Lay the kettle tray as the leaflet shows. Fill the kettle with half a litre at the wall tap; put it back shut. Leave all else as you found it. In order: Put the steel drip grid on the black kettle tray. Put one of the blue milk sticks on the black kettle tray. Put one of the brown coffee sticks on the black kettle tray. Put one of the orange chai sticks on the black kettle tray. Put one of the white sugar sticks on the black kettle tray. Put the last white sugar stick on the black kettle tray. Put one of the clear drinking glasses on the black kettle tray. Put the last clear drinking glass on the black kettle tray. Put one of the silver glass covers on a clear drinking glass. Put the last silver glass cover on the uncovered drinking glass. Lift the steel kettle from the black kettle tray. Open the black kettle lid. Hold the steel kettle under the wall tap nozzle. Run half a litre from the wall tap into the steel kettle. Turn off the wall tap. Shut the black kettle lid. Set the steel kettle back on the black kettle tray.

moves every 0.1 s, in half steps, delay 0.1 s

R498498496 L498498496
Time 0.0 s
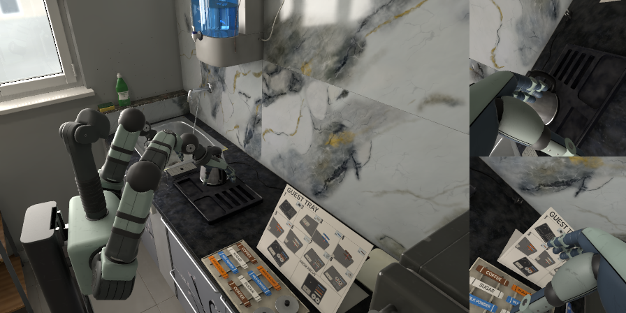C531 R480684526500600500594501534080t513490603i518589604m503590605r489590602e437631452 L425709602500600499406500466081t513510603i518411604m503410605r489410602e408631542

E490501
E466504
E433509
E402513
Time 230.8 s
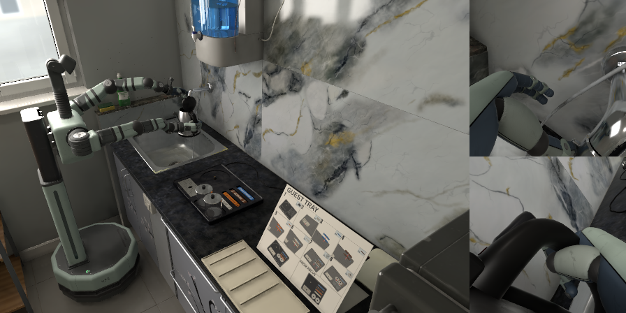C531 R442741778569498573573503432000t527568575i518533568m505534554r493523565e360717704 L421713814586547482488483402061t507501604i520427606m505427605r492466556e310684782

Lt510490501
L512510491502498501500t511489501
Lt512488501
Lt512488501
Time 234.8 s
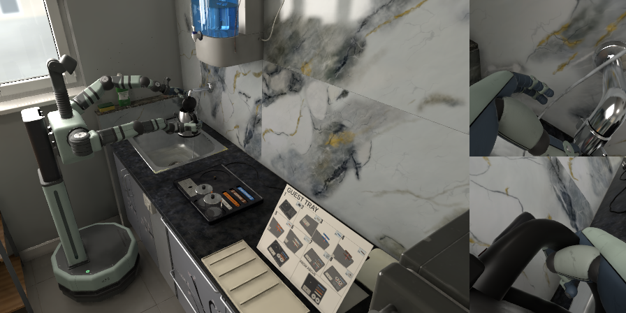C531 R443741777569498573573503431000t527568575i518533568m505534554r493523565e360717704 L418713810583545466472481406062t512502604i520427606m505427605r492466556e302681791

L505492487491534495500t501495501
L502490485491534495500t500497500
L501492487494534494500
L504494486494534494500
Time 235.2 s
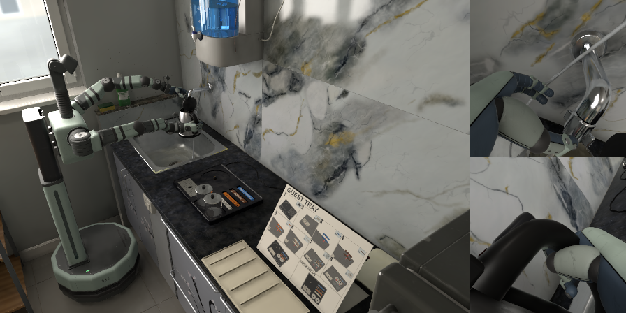C531 R443741777569498573573503431000t527568575i518533568m505534554r493523565e360717704 L420711807572539443448477418055t513495604i520427606m505427605r492466556e302686794

L508498482493530496500
L510500478495526497500
L513506473498518496500
L511506474498510496500
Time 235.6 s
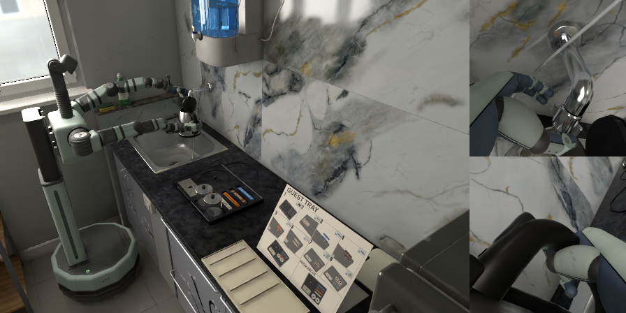C531 R443741778569498573573503431000t527568575i518533568m505534554r493523565e360717704 L422711803560535428431476432055t513494604i520427606m505427605r492466556e309694790

L501502482498504499500
hold
hold
Ri499498490m499500500
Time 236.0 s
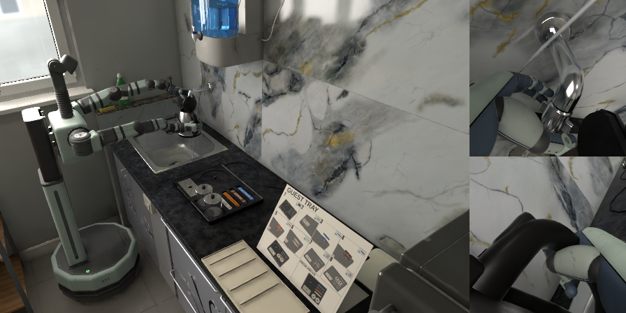C531 R443741777569498573573503431000t527568575i518533568m505534554r493523565e360717704 L424712801558534425429475434055t513494604i520427606m505427605r492466556e311696788

hold
Rm499501500 Lt500499500i500499500
Ri499498490m500502499 L492498493t500495500i500503500m500504500
Rm501503499 L491498492t500494500i500504500m500505500
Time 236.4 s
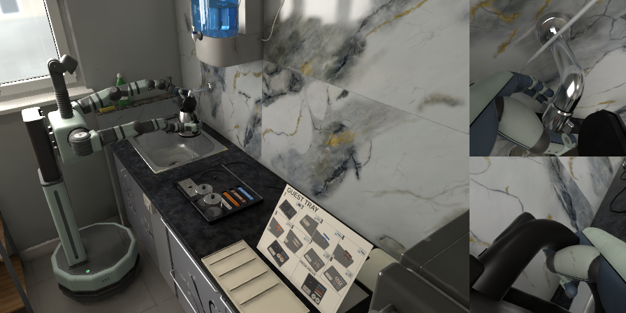C531 R443741777569498573573503431000t527568574i518534566m504533554r493523565e360717704 L424712801558534426429475434053t513493604i520427606m505428605r492466556e311696788

Rm501504498 L491498492m500505500
Lt500495500i500504500m500505500
Lt500496500i500504500m500505500
Rm500500499 Lt500496500i500504500m500505500
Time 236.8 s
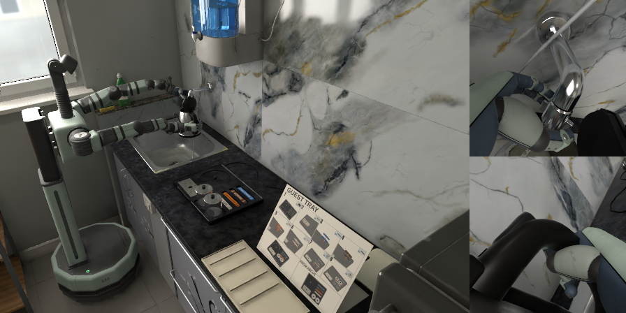C531 R443741778569498573573503431000t527568574i518534566m505534554r493523565e360717704 L424713801558534426429475434042t513487604i520431606m505433605r492466556e310696789

Lt500496500i500505500m500505500
Rm499501499 Lt500496500i500505500m500502500
Rm499502498 Li500506500m500499500
Lt500496500i500506500
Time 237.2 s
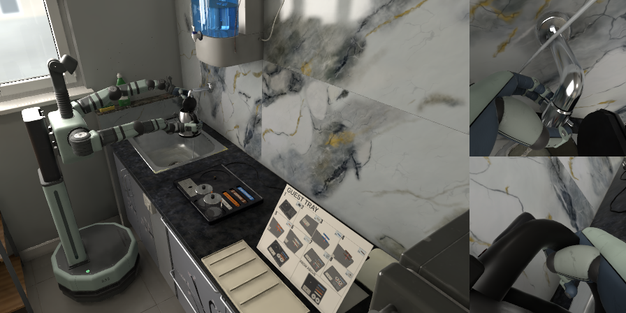C531 R443741778569498573573503431000t527568574i518534566m504533554r493523565e360717704 L424713801558534426429475434033t513483604i520437606m505437606r492466556e310696789

Rm500503498 Li500506500
Lt500496500i500501499
Lt500496500
Lt500499500i500504499m500502500
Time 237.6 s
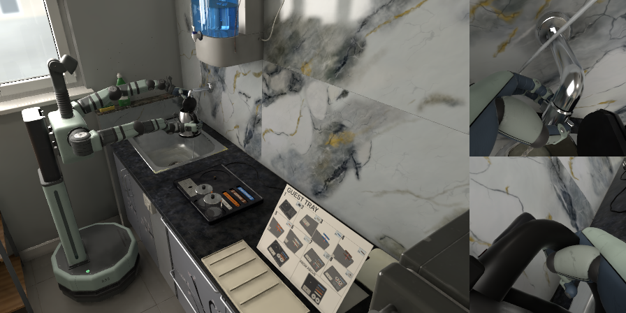C531 R443741778569498573573503431000t527568574i518534566m504533554r493523565e360717704 L424713801558534426429475434030t513480605i520439605m505435605r492466556e310696789

Lt501483495i499514497m500510497r500500498
Lt503468486i498522494m500518494
Lt505460478i497526490m499521491r500500497
L491496495501500498500m499517493
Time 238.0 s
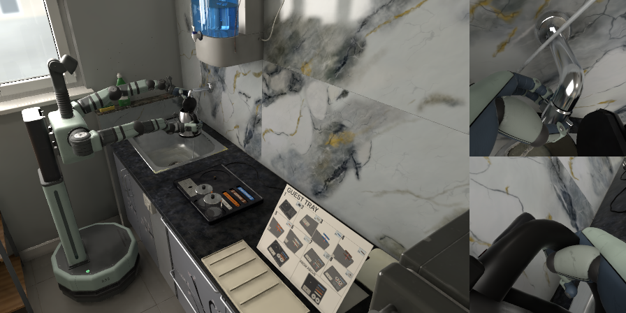C531 R444741777569498573573503431000t527568574i518534566m504533554r493523565e360717704 L424713801557534425429475434024t513477604i521441605m506440604r492466554e310696789

L490496497t505460478i494527490m499518493r500500498
Lr500500498
Lt506460478r500500498
hold
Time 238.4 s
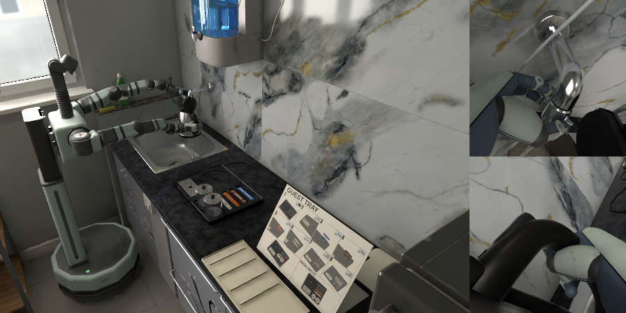C531 R444742777569498573573503431000t527568574i518534566m504533554r493523565e360717704 L424713801557534425429475434023t513477604i525442606m506440604r492466551e310696789

Li491527488r500500498
hold
hold
Lt506460477i492528488r500499498
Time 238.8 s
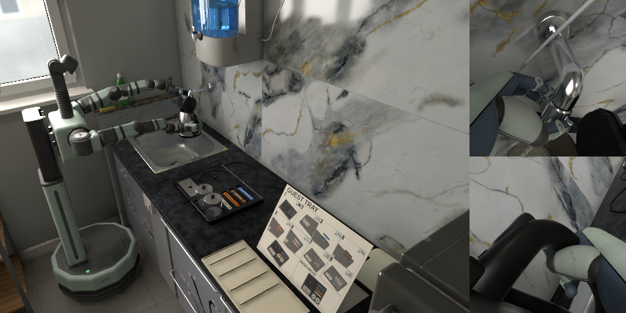C531 R444742777569498573573503431000t527568574i518534566m504533554r493523565e360717704 L424713801557534425429475434023t513477604i524442606m506441604r492466549e310696789

hold
hold
Rm501500500 L490498497
Rm501501500 Lr500499499
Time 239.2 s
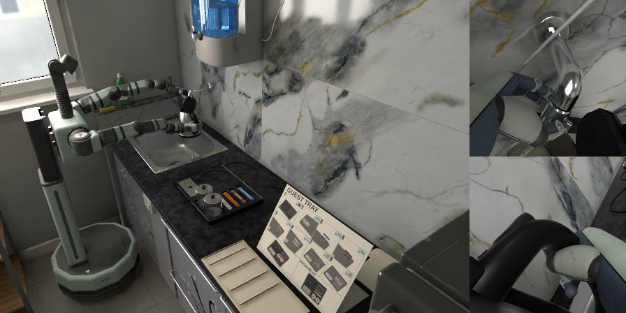C531 R444741777569498573573503431000t527568574i518534566m504533554r493523565e360717704 L424713800557534425429476434023t513477604i522441606m505440605r492465548e310696789

hold
Rm501502500
Rm500503499
hold
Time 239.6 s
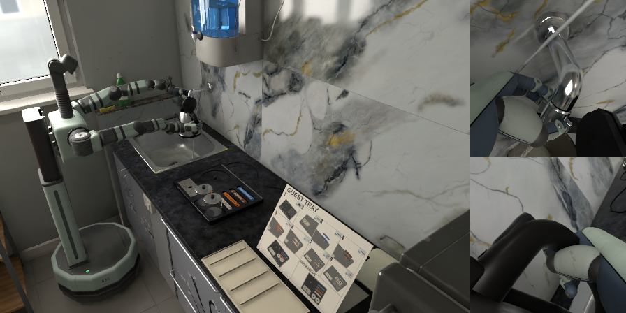C531 R444742777569498573573503431000t527568574i518534566m505533554r493523565e360717704 L424713800557533425429476434023t513477604i522441606m505440605r492464547e310696789

hold
Lt508461478
hold
hold
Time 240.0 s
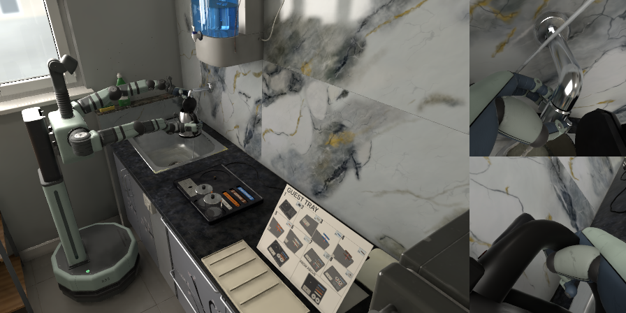C531 R444742777569498573573503431000t527568574i518534566m505534554r493523565e360717704 L424713800557533425429476434023t513477604i522441606m505440605r492464547e310696789

hold
hold
hold
hold
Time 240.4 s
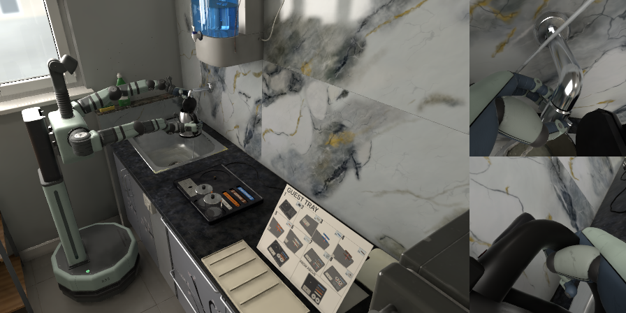C531 R444742777569498573573503431000t527568574i518534566m505534554r493523565e360717704 L424713800557533425429476434023t513477604i522441606m505440605r492464547e310696789

hold
hold
hold
hold
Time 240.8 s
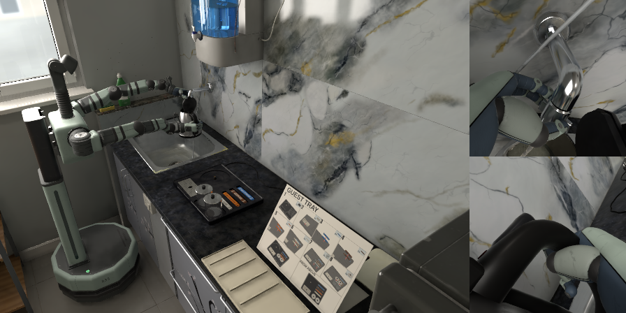C531 R444742777569498573573502431000t527568574i518534566m505534554r493523565e360717704 L424713800557533425429476434023t513477604i522441606m505440605r492464547e310696789

hold
Lt508460477i494529487
hold
hold
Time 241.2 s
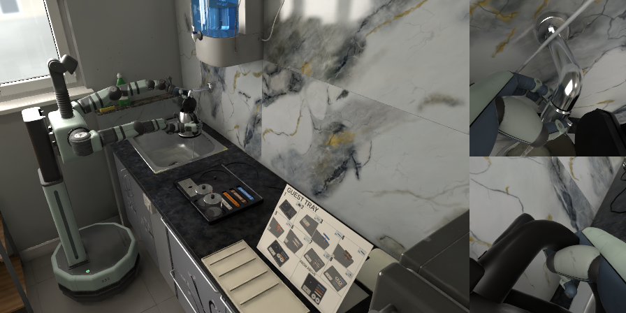C531 R444742777569498573573502431000t527568574i518534566m505534554r493523565e360717704 L424713800557533425429476434023t513477604i522441606m505440605r492464547e310696789

hold
hold
hold
Rm500500499
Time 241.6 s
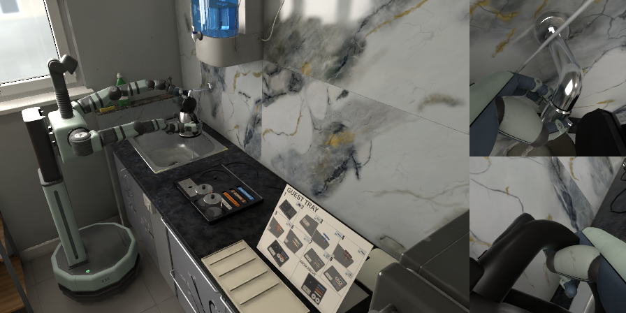C531 R444742777569498573573502431000t527568574i518534566m505534554r493523565e360717704 L424713800557534425429476434023t513477604i522441606m505440605r492464547e310696789

Rm499500499
hold
Rm499502498
hold
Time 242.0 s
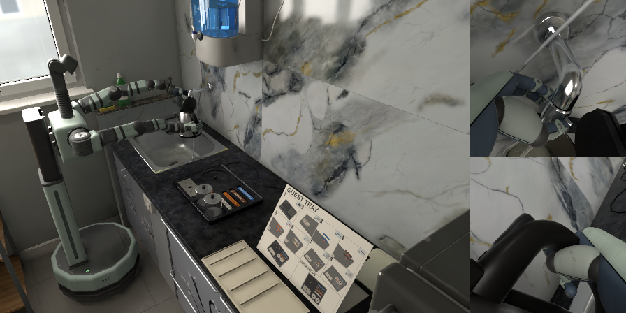C531 R444742777569498573573502431000t527568574i518534566m504533554r493523565e360717704 L424713800557534425429476434023t513477604i522441606m505440605r492464547e310696789

Rm500503498 Lt509460477i494530487
hold
hold
hold
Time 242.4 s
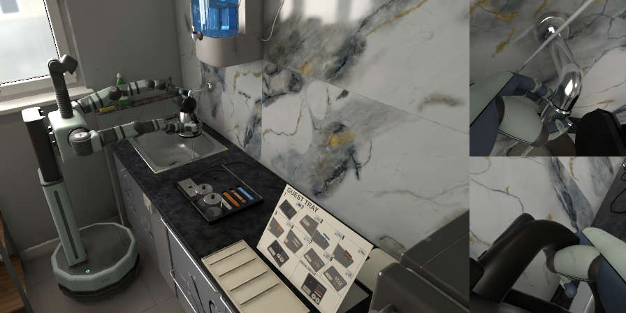C531 R444742777569498573573502431000t527568574i518534566m504533553r493523565e360717704 L424713800557534425428476434023t514477604i520441606m505441605r492464547e310696789

L491496495503484502500
L488496493506470506500
L488496493506466506500i497529487m499516493
L488496493507466504500
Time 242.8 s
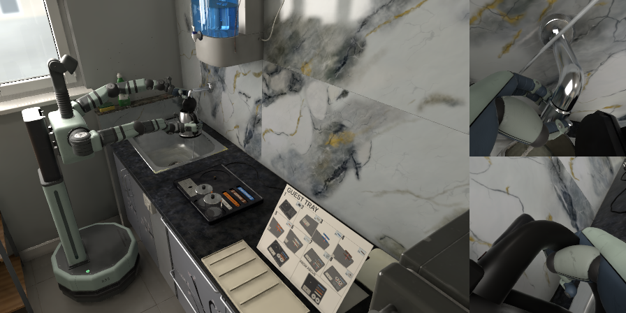C531 R444742778569498573573502431000t527568574i518534566m504534553r493523565e360717704 L424713800566537434438477425023t514477604i520441606m505441605r492464547e305688792

L488496493509466505500
Rm501500500 L488496493508466507500
Rm501501501 L488496493506466506500
Rm502501501 L489496491506464506500
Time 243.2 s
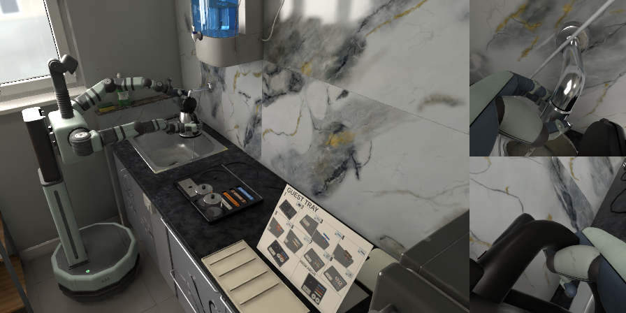C531 R444742777569498573573502431000t527568574i518534566m504533554r493523565e360717704 L424713800578542454459480411023t513477604i518441606m505440605r492464547e305681788

Rm501502500 L487496490506464506500
Rm500503499 L487496490506466506500
Rm499503498 L487496490506466506500
L487496490506464506500
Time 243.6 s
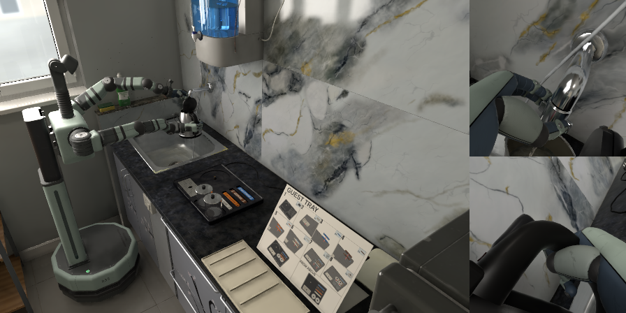C531 R444742778569498573573502431000t527568574i518534566m505534554r493523565e361717704 L424713800585547476482484403023t514477604i518441606m505440605r492464547e309679779

L487496490506464506500
Rm500500499 L487496490507468504500t507460477i498529488
Rm499500499 L486496492503478502500
hold
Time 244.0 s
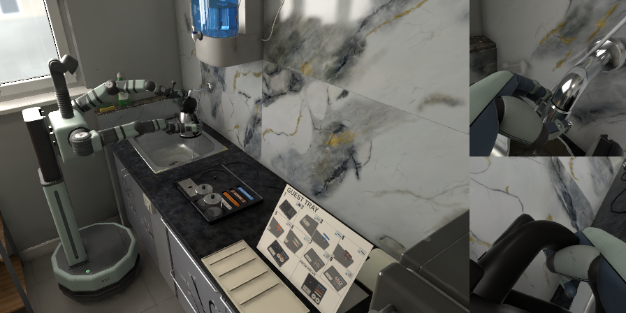C531 R444742777569498573573502431000t527568574i518534566m505533554r493523565e361716704 L424713800587550500506489401023t513477604i520441606m505440605r492464547e316682768

Rm499502498
hold
Rm500503498
hold
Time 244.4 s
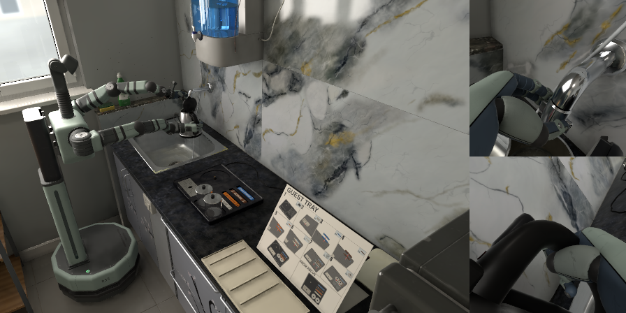C531 R444742778569498573573502431000t527568574i518534566m504533554r493523565e361716704 L424713800587550500507488401023t513477604i520441606m505440605r492464547e317682767

hold
hold
hold
L490496497500500500500
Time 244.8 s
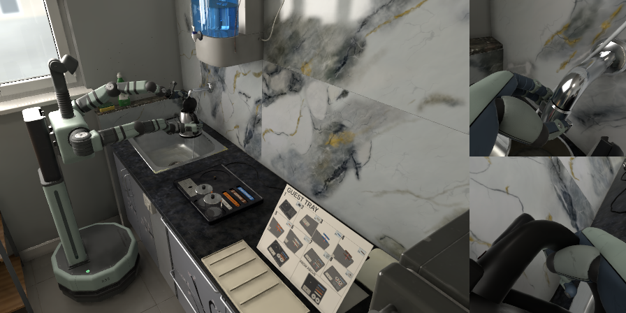C531 R444742778569498573573502431000t527568574i518534566m504533554r493523565e361716704 L424713800587550500507488401023t513477604i520441606m505440605r492464547e317682767

hold
hold
hold
L492496498500500500500
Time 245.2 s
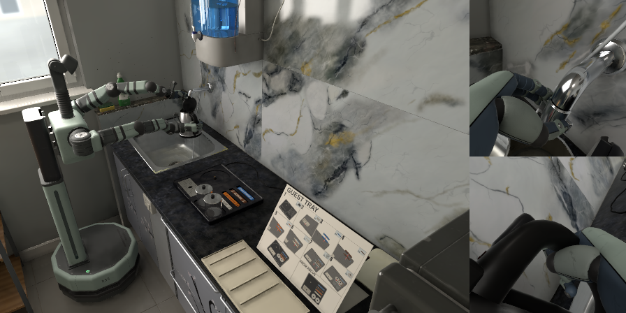C531 R444742777569498573573502431000t527568574i518534566m504533554r493523565e360717704 L424713800586550500506488401023t513477604i520441606m505440605r492464547e317682767

hold
hold
hold
hold
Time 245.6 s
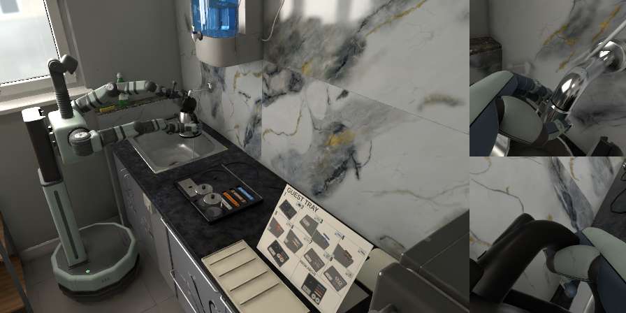C531 R444742777569498573573502431000t527568574i518534566m504533554r493523565e360717704 L424713800586550499506488401023t513477604i520441606m505440605r492464547e317682767

L488496497498506499500t503478492i498516496m500509498
L487496499497514498500t501500500i500501500m500501500
L487496499497510498500t500501500i500499500m500499500
hold
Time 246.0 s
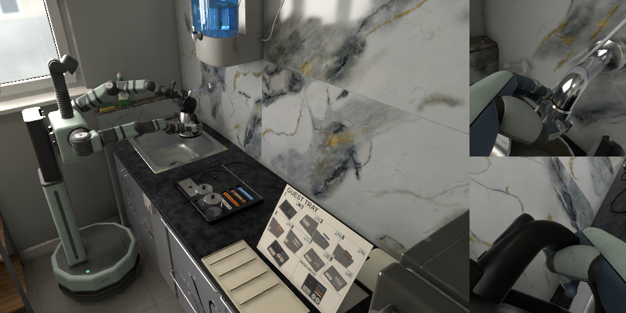C531 R444742778569498573573502431000t527568574i518534566m504533554r493523565e360717704 L424713800587550493499487401027t514480604i520440606m505439605r492464547e314680772

Lt499499500i500499500m500499500
L489494496t500500499
L473486498t500504499i499496499m500496499
R493490496 L453474500t500509500i499493499m499492499r500501504
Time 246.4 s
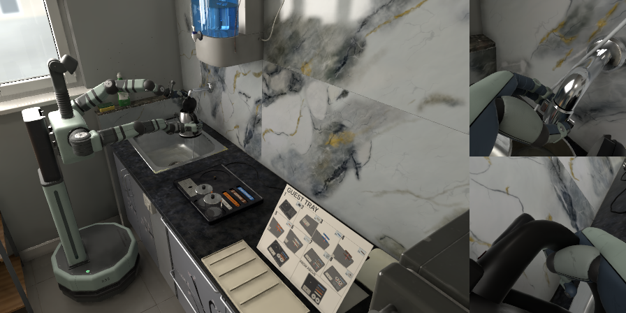C531 R444742777569498573573502431000t527568574i518534566m504533554r493523565e360717704 L423712800587549493499486401030t513479604i520438607m506436606r492464547e312678774

R476486493505498507500 L430460501500502500500t499511500i499490498m499490498
R458480492507494509500 L416454504498504499500t499511501i500490499m500488500r500501504
R448480490507490509500 L414452508498506499500t500508501i500494500m500493501r500501505
R443478490505490507500 L413454509500506500500i501498500m500499500
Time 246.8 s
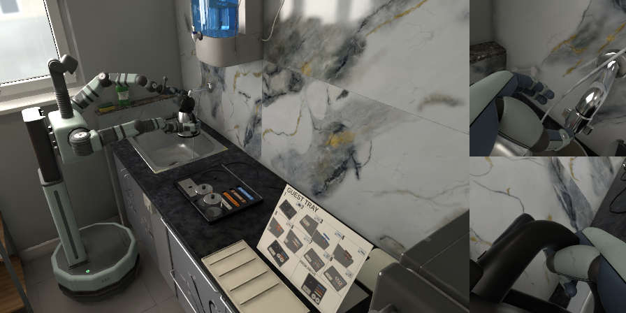C531 R438740777566498575575503434000t527568574i518534566m504533554r493523565e365710699 L408704801587549491497486401053t513491604i519427605m505423605r492465551e297667784

R442478489506490510500 L416454509497506501500t500502500m500502500r500501504
R442478489506488510500 L423458508497506501500i500501500m500503500r500500502
R442478489507490509500 L439466506m500503500
R443480490507490509500 L455474501500504500500
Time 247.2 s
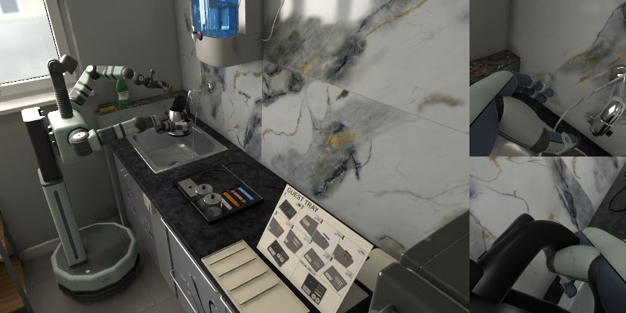C531 R424736775560498580580505440000t527568574i518534566m504533554r493523565e369704692 L390694804586549486493485401056t513494605i520427605m505425605r492466556e281661792

R454482492507492509500 L476486498
R466486491505494507500
R482490494
hold
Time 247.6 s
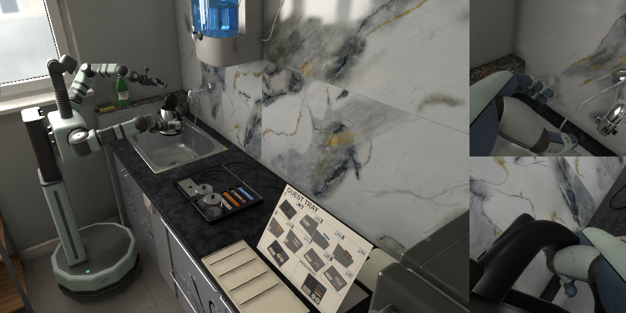C531 R417734774556498583583506444000t527568574i518534566m504533554r493523565e371704689 L387693804586549485492485402055t513495605i520427605m505426605r492466556e278661793

R497494498
R497494498504500509500
L495496497
hold
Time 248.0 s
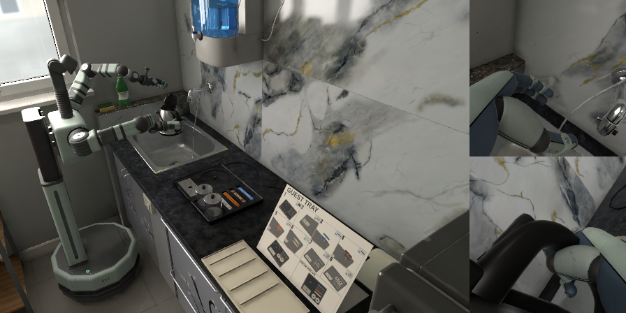C531 R416734774556498583583507444000t527568574i518534566m504533554r493523565e371704689 L387693804586549485492485402055t513495605i520427605m505426605r492466556e278661793

hold
hold
L498496496
hold
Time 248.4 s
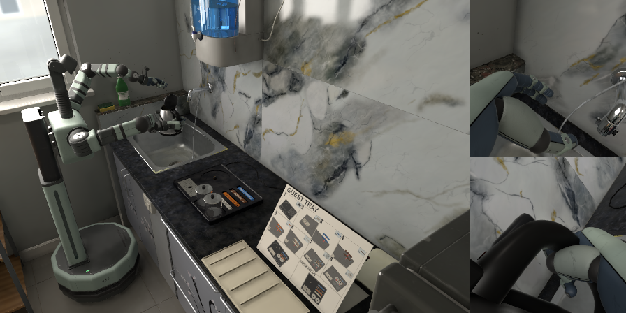C531 R417735774556498583583507444000t527568574i518534566m504533554r493523565e371704689 L387693804586549485492485402055t513495605i520427605m505426605r492466556e278661793

hold
R498492496504500509500 B500496496
B500484485
B501469471
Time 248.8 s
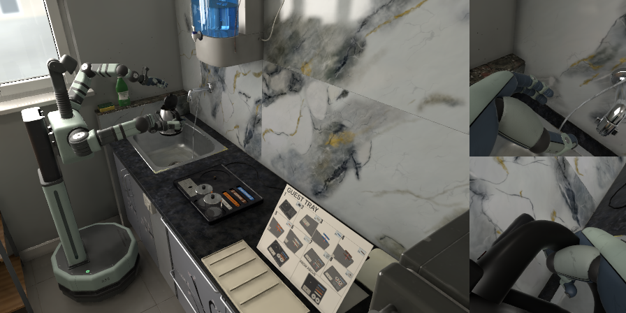C531 R417734772557499582582508444000t527568574i518534566m504533554r493523565e372704684 L388693803586548484491484402055t513495605i520427605m505426605r492466556e281661790

B501456459
B500447451
B500446450
R493492497502498505500 B500453456
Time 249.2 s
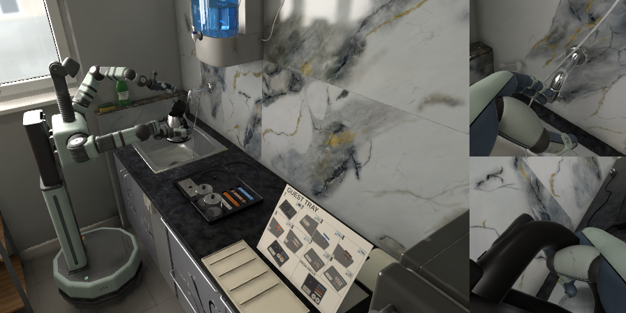C531 R438735733567499574574509433000t527568574i518534566m504533554r493523566e381704650 L413693767583549473478485404055t513495605i520427605m505426605r492466556e305660768

L485494511 B500464466
B500479481
B501491491
B504488487
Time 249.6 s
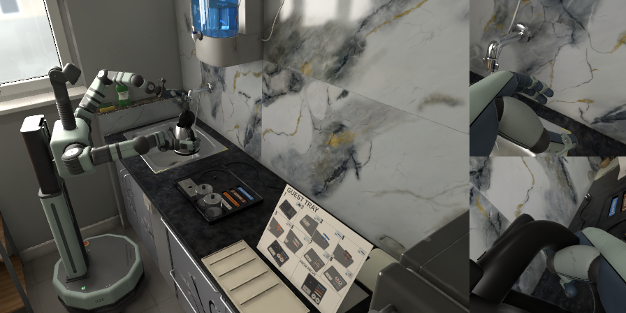C531 R447734705572499569569508428000t527568574i518534566m504533554r493523565e383703633 L425692741581549467470485406055t513495605i520427605m505426605r492466556e315661756

B509474473
B513459460
B516450452
B516448450
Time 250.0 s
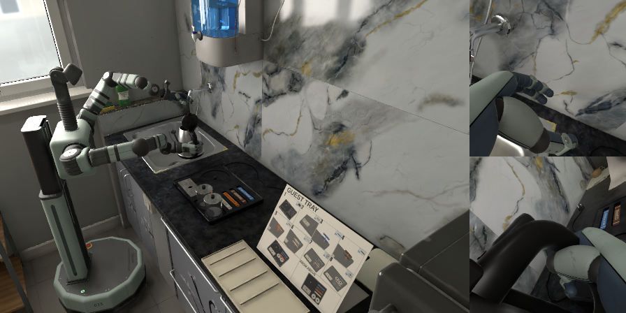C531 R457735682579499562562507422000t527568574i518534566m504533554r493523565e389704608 L439693719577548459461484409055t513495605i520427605m505426605r492466556e336660737

B514453455
B511464465
R486488516503500506500 B506480480
R491490515
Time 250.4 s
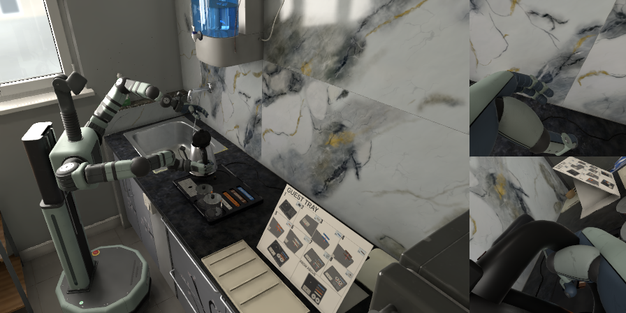C531 R470735638586499551551508414000t527568574i518534566m504534554r493524566e392704582 L457692678571549450450485415055t513495605i520427605m505426605r492466556e352660717

hold
hold
hold
R501496486508502505500
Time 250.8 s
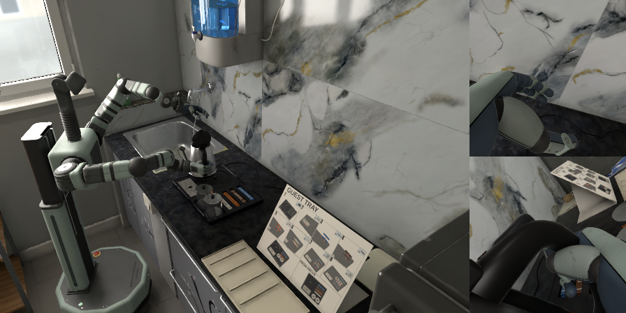C531 R469734642586500551551507414000t527568574i518534566m504534554r493524566e392704583 L455692682571548450450484415055t513495605i520427605m505426605r492466556e352660718

hold
R496492498508500503500
hold
hold
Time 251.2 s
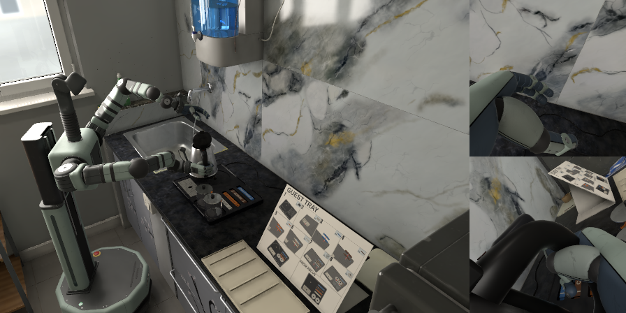C531 R469734640586499551551508414000t527568574i518534566m504534554r493524566e392704583 L456693680571549450450485415055t513495605i520427605m505426605r492466556e352660717

hold
R516494499506494504500 L499494490506504501500t500498500i500503500m500503500
R538494503506488504500 L501488484510508503500t500495500i500506500m500505500
R552492506508484503500 L504484478516512503500
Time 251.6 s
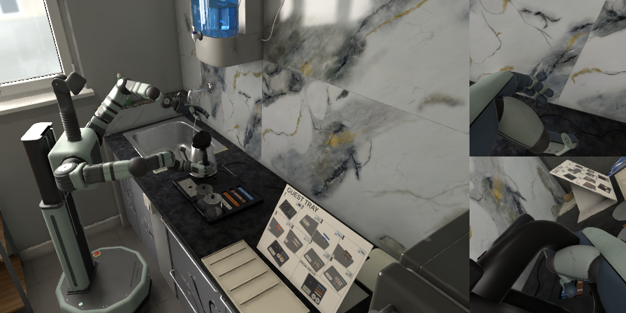C531 R474734641584499555555507417000t527568574i518534566m504533554r493524566e391700585 L456692679569551449448487416051t513493605i520430605m505429605r492466556e353660716

R560492507508482503500 L506482474520516504500t500496500i500505500m500505500
R562494507506482504500 L508482473520518506500t500496500i500505500m500505500
R558496507506482504500 L506482474518516506500t500496500i500505500m500505500
R540506505506486504500 L504484480516512503500t500496500i500505500m500505500
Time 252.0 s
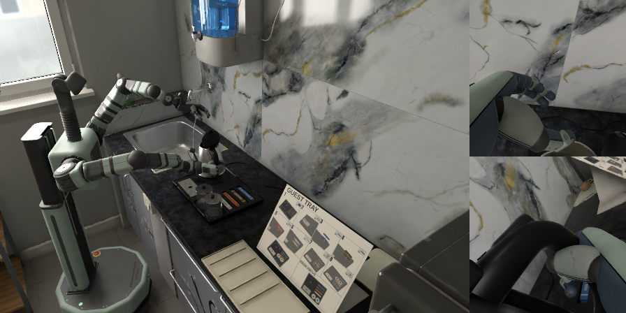C531 R485734644577497564564507424000t527568574i518534566m504533554r493524566e390700590 L459689675562560449439496421041t513489605i520435605m505434605r492466556e354658710

R518514502506492504500 L501488484512510501500t500496500i500505500m500505500
R504510498 L497492490t500496500i500504500m500505500
Lt500496500i500504500m500504500
Lt500496500i500504500m500504500
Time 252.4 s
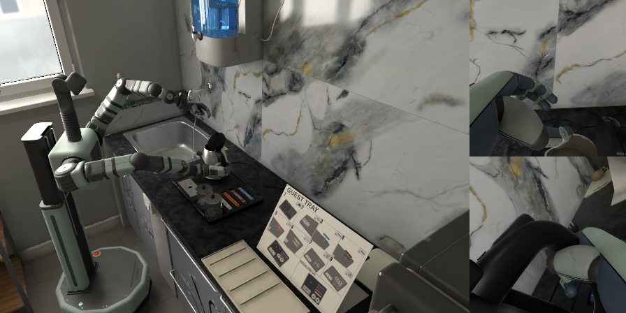C531 R490738645573496568568507427000t527568574i518534566m504533554r493524566e391703592 L460688672558564450435500424031t513484605i520441605m505440605r492466556e354657708

R494494499503500506500 Lt500495500i500504500m500504500
Lt500495500i500504500m500504500
Lt500495500i500504500m501504500
R496492498 Lt500495500i500504500m501504500
